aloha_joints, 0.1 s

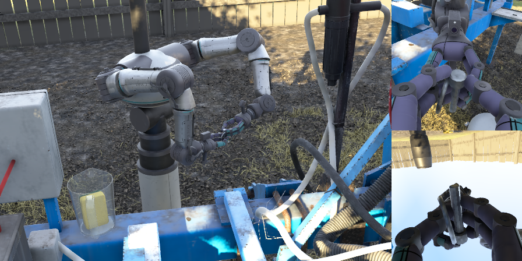R joints 108 -7 0 110 -73 89 -91, 303 7 780, 17 98 -8, -98 17 0, 4, tips 0 -8 97, 8 8 98, -8 8 98. L joints 109 22 25 95 47 -59 -57, 305 15 803, -24 -94 -24, -97 25 1, 8, tips 0 11 96, 8 -10 97, -8 -8 97. Torso joints 186. Camera 1101 -1107 1475, -57 70 -44, 79 61 -5
[1.908, 0.382, 0.444, 1.666, 0.815, -1.031, -0.998, 0.10, 0.000, 0.011, 0.096, 0.008, -0.010, 0.097, -0.008, -0.008, 0.097, 1.884, -0.130, -0.009, 1.916, -1.275, 1.547, -1.588, 0.05, 0.000, -0.008, 0.097, 0.008, 0.008, 0.098, -0.008, 0.008, 0.098, 0.186]

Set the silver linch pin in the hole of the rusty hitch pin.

[1.908, 0.383, 0.444, 1.666, 0.815, -1.031, -0.998, 0.00, 0.000, 0.006, 0.094, 0.008, -0.004, 0.095, -0.008, -0.004, 0.095, 1.884, -0.130, -0.009, 1.916, -1.275, 1.547, -1.588, 0.06, 0.000, -0.009, 0.097, 0.008, 0.009, 0.098, -0.008, 0.009, 0.098, 0.186]
